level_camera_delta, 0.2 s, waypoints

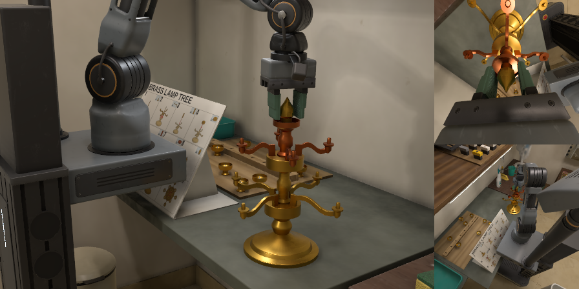R 139 230 1036, 0 100 0, -97 0 -25, 39. Base. Camera 533, 0 28 96, 100 -1 0

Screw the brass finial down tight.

R501500499500443500461 B500500500
